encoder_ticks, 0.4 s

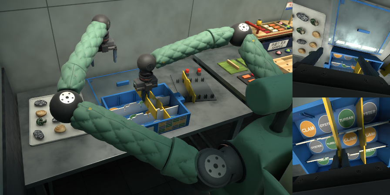R joints 116 4 -100 99 -66 79 -89, 607 253 132, 0 0 -100, -1 -100 0, 5. L joints 116 51 -99 86 105 -102 35, 833 394 253, 0 0 -100, 0 -100 0, 110. Torso joints 468. Base. Camera -316 689 929, 71 -34 -61, -41 -91 4
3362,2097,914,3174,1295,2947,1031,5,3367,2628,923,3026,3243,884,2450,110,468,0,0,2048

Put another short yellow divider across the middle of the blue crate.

3356,2096,911,3175,1288,2943,1027,0,3367,2628,923,3026,3243,885,2450,110,468,0,0,2048
